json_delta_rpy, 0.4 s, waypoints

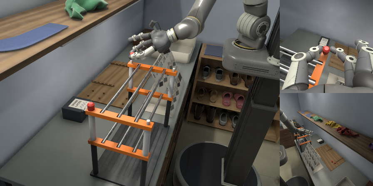R 564 307 382, 84 20 -51, 28 -95 9, 20, tips 0 -23 176, 30 97 175, 0 20 178, -30 97 176. Base. Camera 262 1267 820, 22 -81 -54, -95 -30 5

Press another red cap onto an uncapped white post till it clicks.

{"arm": {"position": {"x": 0.5, "y": -0.1, "z": -2.7}, "rotation": {"roll": 0.3, "pitch": -0.3, "yaw": 0.1}, "grip": 0.03, "thumb": {"thumb_x": 0.0, "thumb_y": 4.4, "thumb_z": -1.2}, "index": {"index_x": 0.0, "index_y": 0.3, "index_z": -0.1}, "middle": {"middle_x": 0.0, "middle_y": -6.2, "middle_z": -2.0}, "ring": {"ring_x": 0.0, "ring_y": 0.1, "ring_z": 0.0}}, "base": {"forward": -0.1, "left": 0.0, "turn_left": 0.0}}
